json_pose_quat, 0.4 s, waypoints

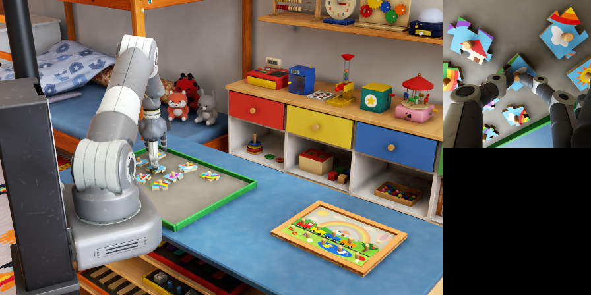R 354 643 42, 0 0 -100, 34 94 0, 6, tips 0 -16 175, 30 115 165, 0 13 177, -30 115 165. Base. Camera -130 -1078 845, 37 84 -39, 91 -40 -2
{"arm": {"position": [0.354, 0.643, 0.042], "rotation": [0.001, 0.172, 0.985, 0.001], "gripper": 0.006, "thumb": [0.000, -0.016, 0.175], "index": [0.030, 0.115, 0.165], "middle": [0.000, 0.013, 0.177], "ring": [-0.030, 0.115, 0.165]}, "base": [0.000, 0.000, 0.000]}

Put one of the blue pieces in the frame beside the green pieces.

{"arm": {"position": [0.355, 0.643, 0.069], "gripper": 0.000, "thumb": [0.000, -0.007, 0.171], "index": [0.030, 0.104, 0.172], "middle": [0.000, -0.002, 0.170], "ring": [-0.030, 0.102, 0.173]}}
